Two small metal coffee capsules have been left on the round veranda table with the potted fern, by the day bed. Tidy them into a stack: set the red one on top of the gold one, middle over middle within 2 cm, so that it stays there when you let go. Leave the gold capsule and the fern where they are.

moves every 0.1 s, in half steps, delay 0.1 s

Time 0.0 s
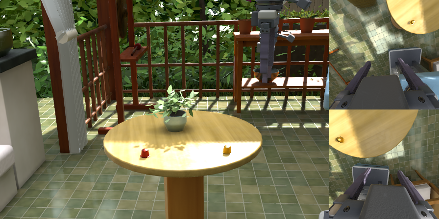C518 R597594618500600500539500592080e638471603 L564555493500600500540500592080e632465506

hold
R500504500 L500504500
R500514500e500516500 L500514500e500516500
R500532500e500532500 L500532500e500532500
R500548500e500548500 L500548500e500548500
R500562500e493556502 L500562500e497552500
R500562500e492556503 L500562500e496554499
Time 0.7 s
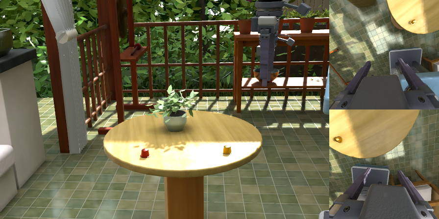C518 R597600618500600500539500592080e637478603 L564561493500600500540500592080e631471506

R500558500e496554502 L500558500e497552500
R500554500e499552501 L500554500e500552500
R500552500e500552500 L500552500e500552500
R500552500e500552500 L500552500e500552500
R500550500e501552499 L500550500e500552500
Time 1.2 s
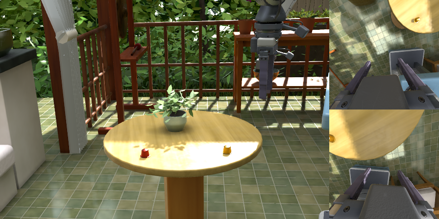C518 R597613618500600500539500592080e636490604 L564574493500600500540500592080e631483506

R500550500e503552500 L500550500e501552501
R500548500e504552498 L500550500e503552500
R500542500e508548497 L500542500e504552501
R500528500e511538497 L500528500e504542501
hold
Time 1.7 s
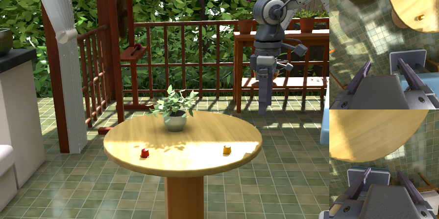C518 R597623618500600500539500592080e637500603 L564584493500600500540500592080e631494506

R500504500
hold
hold
hold
hold
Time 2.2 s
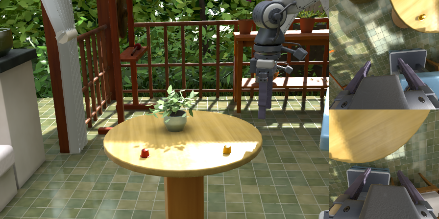C518 R597624618500600500539500592080e638501603 L564585493500600500540500592080e632495506

L492504509
L481508517500498500500
L457514536500496503500
L435520551
L415526569502494504500
L402532580502492504500
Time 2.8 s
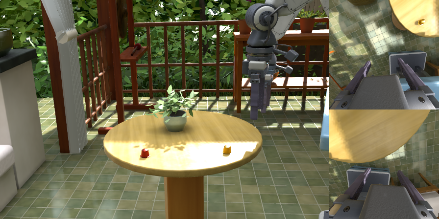C518 R597624618500600500539500592080e638501603 L559587498499600500538500592080e626495506

L396536586502490507500
L393538589503490508500
L395540587503490508500
L393540586503490508476
L392542588503488508500
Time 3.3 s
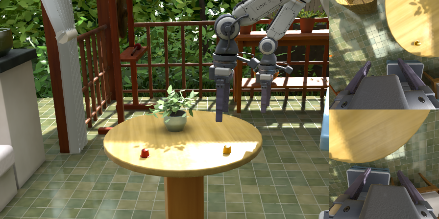C518 R597624618500600500539500592080e638501603 L535595518495600501531501595080e601501511

L393544586503488508500
L393546586503486511500
L395548585503486511500
L395550585503486511500
L396552583502488510500
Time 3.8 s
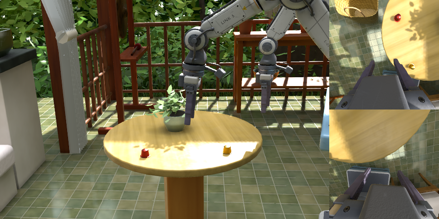C518 R597624618500600500539500592080e638501603 L514604535489599501523501597056e586510518

L397556582502488510500
L399558580503488508500
L403562576503488508500
L410562569503488508500
L424560560503490508500
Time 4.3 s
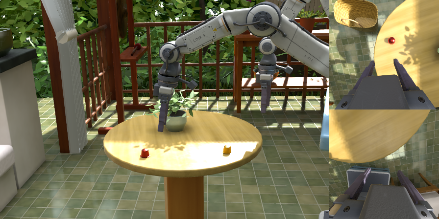C518 R597624618500600500539500592080e638501603 L490617555483599501513501599056e565534531

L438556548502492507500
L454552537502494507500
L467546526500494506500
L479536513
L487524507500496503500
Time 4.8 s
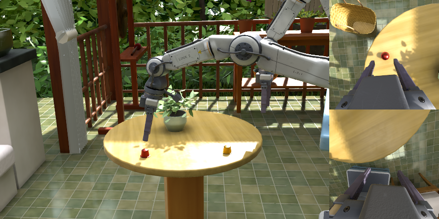C518 R597624618500600500539500592080e638501603 L480628563479598501507500600056e559550536

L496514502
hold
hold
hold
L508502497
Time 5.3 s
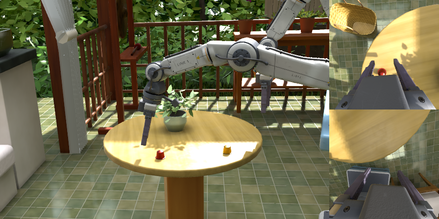C518 R597624618500600500539500592080e638501603 L478632564478597501506500600056e559553537

L520508494500500500496
L521528492
L515548495500500500496
L507558498
L503552500500500500496
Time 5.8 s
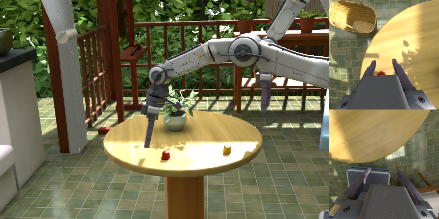C518 R597624618500600500539500592080e638501603 L481637563478597501505500600048e559551536

L500536500
L500524500500500500496
L500514500
L500506500500500500496
hold
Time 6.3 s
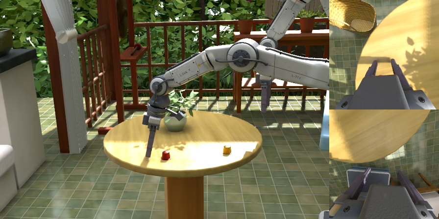C518 R597624618500600500539500592080e638501603 L481644563478597501505500600036e558554537

L500500500500500500496
hold
L500500500500500500496
hold
L500500500500500500496
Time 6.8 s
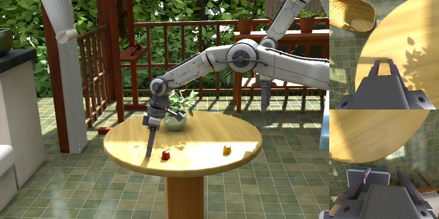C518 R597624618500600500539500592080e638501603 L481644563478597501505500600028e558554537

hold
L500496497500500500496
L503490491
L512478487500500500496
L529466481
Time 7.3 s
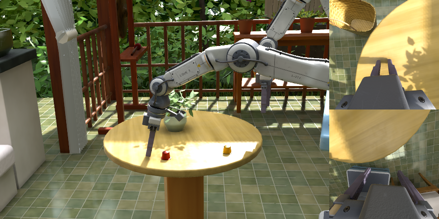C518 R597624618500600500539500592080e638501603 L481643563478597501505500600016e559552536

L552458477500500500496
L577458477
L600462482500500500497
L613470489
L619476494500500500497
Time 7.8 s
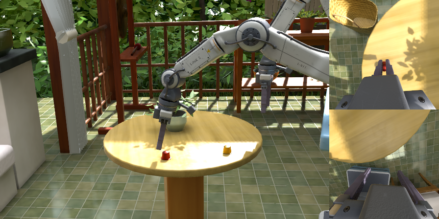C518 R597624618500600500539500592080e638501603 L495635558477597501506500600009e569531533

L622484497
L623488501
L623492504500500497497
L623496507
L622498511
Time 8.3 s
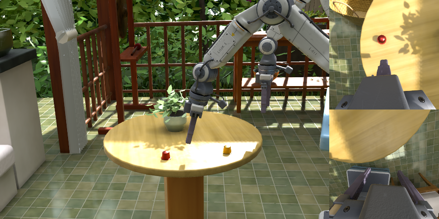C518 R597624618500600500539500592080e638501603 L519632558477597501505500600000e580518533

L618502515
L611506520
L597510523
L577512526
L554514527
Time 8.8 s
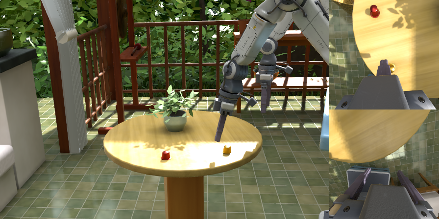C518 R597624618500600500539500592080e638501603 L545632562477597501505500600000e594510536

L532514522
L515512517
L506508508
hold
hold
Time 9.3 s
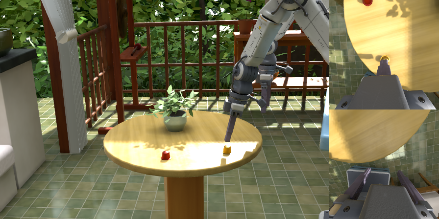C518 R597624618500600500539500592080e638501603 L551635566478597501505500600000e595511539

hold
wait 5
L490498499500500500540
L474494498500500500540
L447486491500500497540
L422480489500500497523
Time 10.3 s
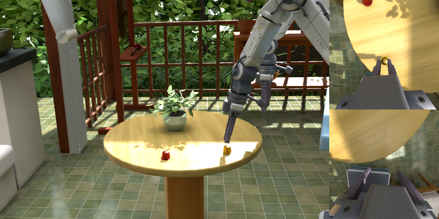C518 R597624618500600500539500592080e638501603 L549635566478597501505500600033e594511539

L396472484498500496500
L379470482498500496500
L369468481500500494500
L368472479500500494500
L372476481500502494500
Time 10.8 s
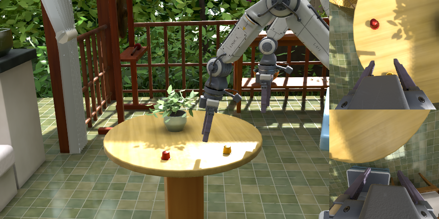C518 R597624618500600500539500592080e638501603 L525628562482598501505500600056e582517534

L379484482500500494500
L392494483500500494500
L409506485
L430518489500500497500
L452526493500500497500
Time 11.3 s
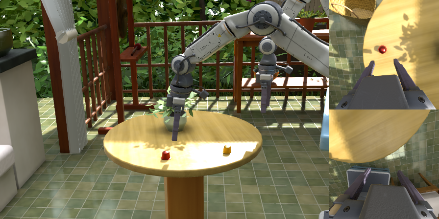C518 R597624618500600500539500592080e638501603 L503626559486599501506500600056e571528533

L473528496
L487522499
L496512499500500500500
hold
L500502500
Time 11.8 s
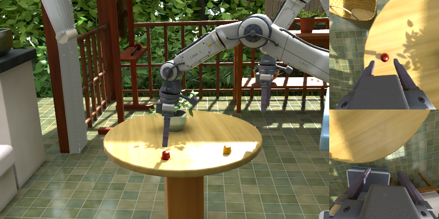C518 R597624618500600500539500592080e638501603 L496631558488599501506500600056e565536533

hold
hold
L501510501500500500496
L501520501
L501536501
L501546501500500500496
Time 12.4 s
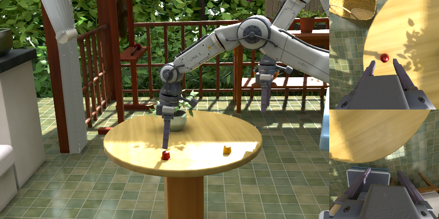C518 R597624618500600500539500592080e638501603 L497634558488599501506500600052e565537533

L500548500
L501542499500500500496
L500530500
L500520500500500500496
L500512500
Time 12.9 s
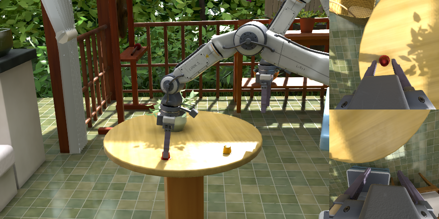C518 R597624618500600500539500592080e638501603 L497643558488599500506500600040e563541534

L500504500500500500496
hold
L500500500500500500496
hold
L500500500500500500496
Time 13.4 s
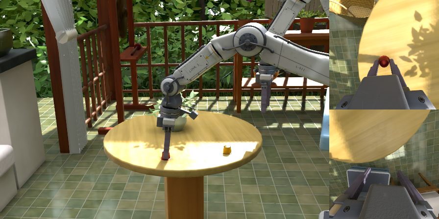C518 R597624618500600500539500592080e638501603 L497643558488599500506500600032e562542534

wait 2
L503492500
L506484500500500500496
L517470502
L534460505
L560456510
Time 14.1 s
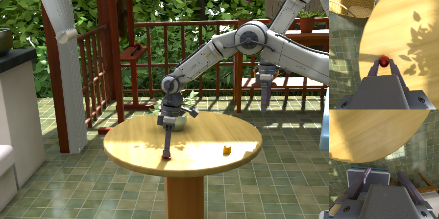C518 R597624618500600500539500592080e638501603 L498641558488599500506500600031e563540534

L581458514
L598464516
L606472516
L611480517
L612486516
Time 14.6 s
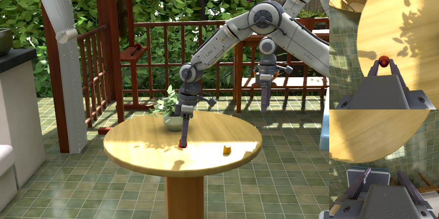C518 R597624618500600500539500592080e638501603 L517632561487599500506500600031e577522535

L612492516
L611496517
L604502516
L594506515
L578510511
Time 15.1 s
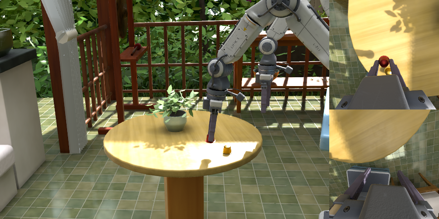C518 R597624618500600500539500592080e638501603 L540631564487599500506500600031e589513536

L561512508
L541514506
L523514505
L510510501
L504506501
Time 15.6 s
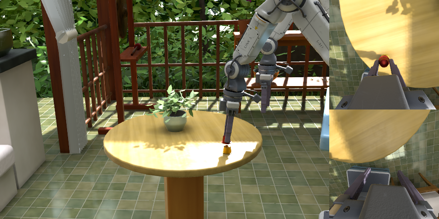C518 R597624618500600500539500592080e638501603 L551634566488599500506500600031e592512538

L500504500
L500502500
hold
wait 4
L501502501
L503506503
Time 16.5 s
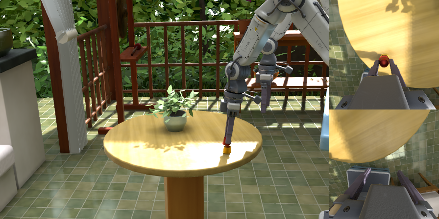C518 R597624618500600500539500592080e638501603 L551635566488599500506500600031e592512538

L503508503
L500508500
L499508499
L499508499
hold
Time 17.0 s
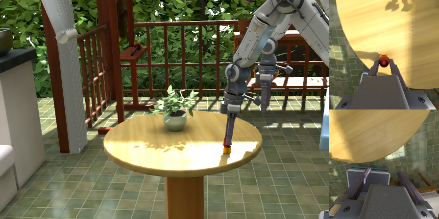C518 R597624618500600500539500592080e638501603 L551636566488599500506500600031e592513539

hold
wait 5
L500500500500500500513
L500500500500500500525
hold
hold
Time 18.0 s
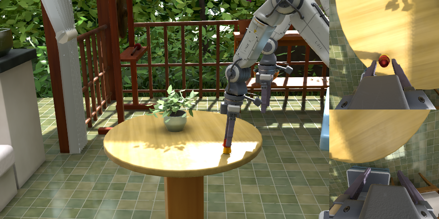C518 R597624618500600500539500592080e638501603 L551637566488599500506500600056e591513539

hold
L500498500500500500524
L500492500
L500484500
L501468501
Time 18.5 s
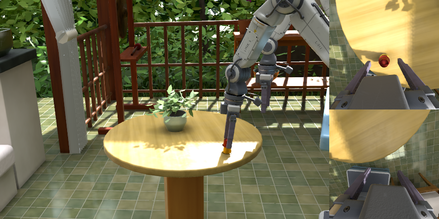C518 R597624618500600500539500592080e638501603 L551636566488599500506500600080e592513539

L503452500
L508436500
L513428498
L520432500
L523442499
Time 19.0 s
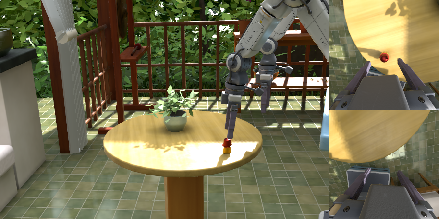C518 R597624618500600500539500592080e638501603 L552626566488599501506500600080e597508535

L521460498
L516474498
hold
hold
hold
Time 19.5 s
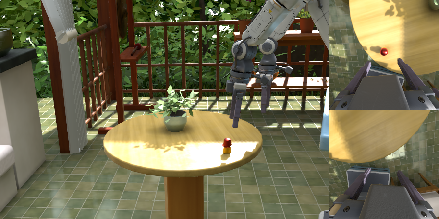C518 R597624618500600500539500592080e638501603 L556617566488599500506500600080e604503531

hold
hold
hold
hold
hold
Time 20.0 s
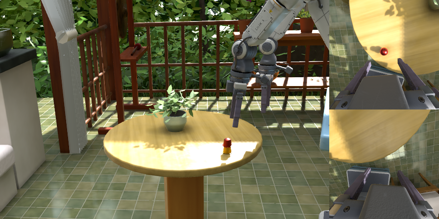C518 R597624618500600500539500592080e638501603 L556617566488599500506500600080e604503531

hold
hold
hold
hold
hold
